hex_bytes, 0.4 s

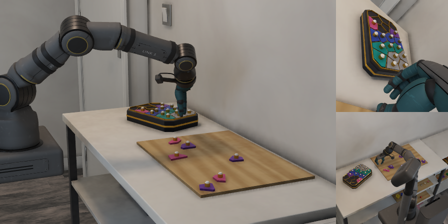R 38 426 1696, 1 100 0, 3 0 100, 18, tips 13 24 104, 18 54 105, 3 54 105. Base. Camera 513, 0 24 97, 100 1 0

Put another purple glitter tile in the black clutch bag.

76D4479527EE7F27D9C74800800800800800800800800800800800800
